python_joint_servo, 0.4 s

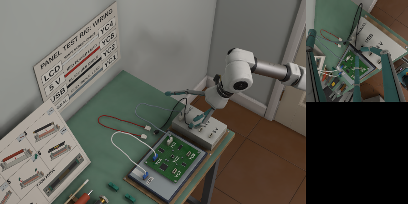R joints 40 49 -28 105 -124 86 36, 605 -227 97, 44 16 -88, -90 12 -43, 102, tips 0 -132 182, 17 10 200, -17 10 199. Torso joints 389. Base. Camera 272 731 1437, 29 -56 -78, -89 -46 0
arm.servo_j([0.691, 0.849, -0.493, 1.836, -2.170, 1.503, 0.635])
arm.gripper.move(0.102)
arm.move_thumb(0.000, -0.132, 0.182)
arm.move_index(0.017, 0.010, 0.200)
arm.move_middle(-0.017, 0.010, 0.199)
torso.move(0.389)
base.move(0.000, 0.000, 0.000)

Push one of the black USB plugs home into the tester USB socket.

arm.servo_j([0.729, 0.815, -0.539, 1.789, -2.189, 1.537, 0.588])
arm.gripper.move(0.101)
arm.move_thumb(0.000, -0.131, 0.182)
